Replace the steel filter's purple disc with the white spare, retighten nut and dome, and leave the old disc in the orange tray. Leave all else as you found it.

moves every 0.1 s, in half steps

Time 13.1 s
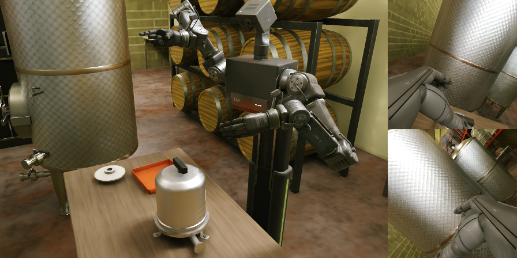C522 R467525519465497406406494535060t513489603i513588604m505537562r492534555l482532550e491511622 L528592479426541554563514576079t513506605i518415606m503415606r489414602l476415588e629627493

L386560536470522465500
L384560535470522465500
L383562536470522465500
L383562536470522465500
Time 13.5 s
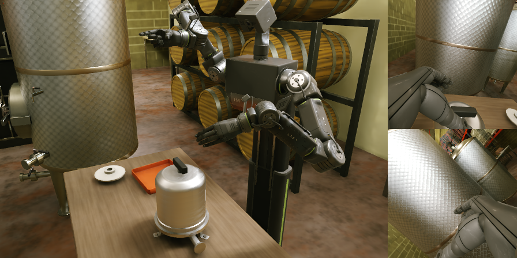C522 R467525519465497406406494535060t513489603i513588604m505537562r492534555l482532550e491511622 L510603484443562554575512565079t513506605i518415606m503415606r489414602l476415588e612624486

L384562539469524464500e383458473
L385560537470524465500e383448476
L387560537470522465500e387436478
L394556534473520469500e389444492
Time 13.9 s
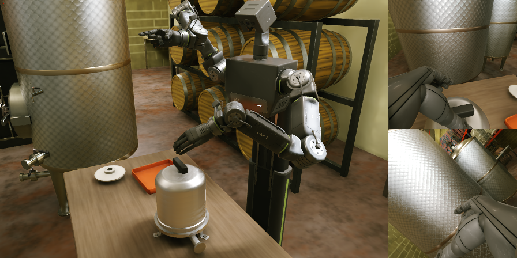C522 R467525519465497406406494535060t513489603i513588604m505537562r492534555l482532550e491511622 L492614489464579549585505553079t513506604i518415606m503415606r489414602l476415588e594617482

L413546528476516474500
L436534522481512482500
L464518514
hold
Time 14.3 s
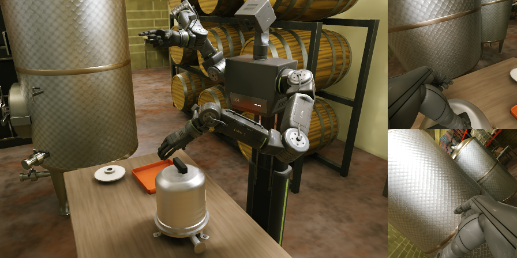C522 R466525520465497406406494535060t513489603i513588604m505537562r492534555l482532550e491511622 L480621493478588542589500546079t513506604i518415606m503415606r489414602l476415588e581611483

hold
hold
L502498501500500500500
hold
